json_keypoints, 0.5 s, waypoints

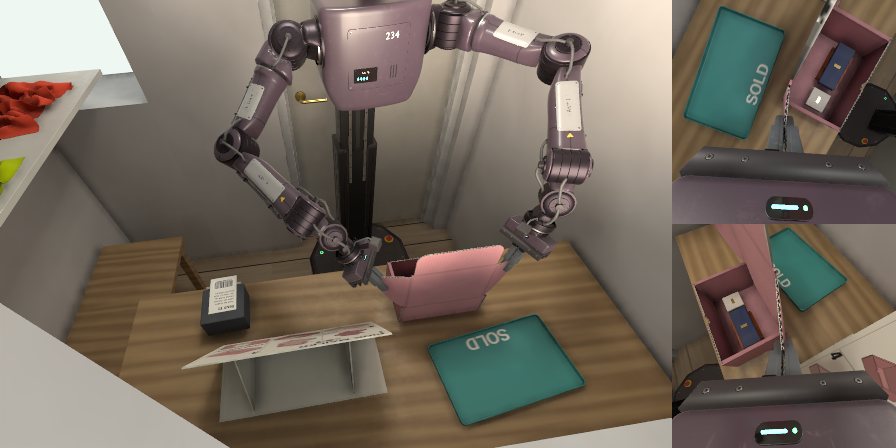R 586 -103 170, 34 55 -76, 87 -49 3, 2. L 619 214 192, 14 -32 -94, -95 -32 -3, 2. Base. Camera 1022 -293 946, -65 11 -75, 22 98 -4
{"right": {"points": [546.0, -169.7, 260.9, 576.6, -97.7, 169.2, 596.1, -108.5, 169.9]}, "left": {"points": [602.4, 252.2, 304.1, 608.2, 210.3, 191.3, 629.3, 217.4, 191.9]}, "base": [0.0, 0.0, 0.000]}

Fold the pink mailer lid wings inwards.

{"right": {"points": [498.4, -135.9, 254.2, 558.2, -79.2, 166.4, 571.2, -95.0, 167.4]}, "left": {"points": [564.2, 236.6, 299.8, 590.9, 198.6, 188.7, 606.1, 211.6, 189.7]}}
